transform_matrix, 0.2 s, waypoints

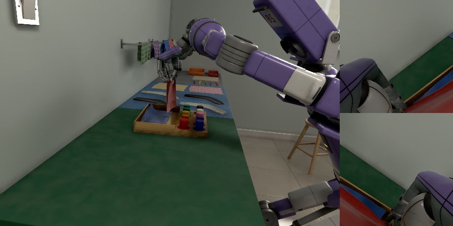R 625 -346 190, 1 6 -100, 100 6 2, 0, tips 16 34 123, 21 44 124, 5 42 123, -13 47 122. L 619 -141 218, 2 8 -100, -100 -1 -2, 0, tips 17 -31 124, 21 -44 124, 4 -43 123, -13 -47 122. Base. Camera 467 855 385, 12 -95 -29, -99 -14 6
right matrix: -0.060 0.998 0.014 0.625 0.996 0.059 0.064 -0.346 0.063 0.017 -0.998 0.190; gripper: 0.000; thumb: 0.016 0.034 0.123; index: 0.021 0.044 0.124; middle: 0.005 0.042 0.123; ring: -0.013 0.047 0.122
left matrix: 0.008 -1.000 0.017 0.619 -0.997 -0.007 0.075 -0.141 -0.075 -0.017 -0.997 0.218; gripper: 0.000; thumb: 0.017 -0.031 0.124; index: 0.021 -0.044 0.124; middle: 0.004 -0.043 0.123; ring: -0.013 -0.047 0.122
base: 0.000 0.000 0.000

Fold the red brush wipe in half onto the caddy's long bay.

right matrix: -0.060 0.998 0.014 0.626 0.996 0.059 0.064 -0.346 0.063 0.018 -0.998 0.188; thumb: 0.021 0.071 0.104; index: 0.018 0.024 0.112; middle: 0.005 0.034 0.118; ring: -0.013 0.048 0.122
left matrix: 0.008 -1.000 0.019 0.620 -0.998 -0.007 0.067 -0.140 -0.067 -0.020 -0.998 0.213; thumb: 0.020 -0.070 0.104; index: 0.018 -0.023 0.111; middle: 0.006 -0.035 0.118
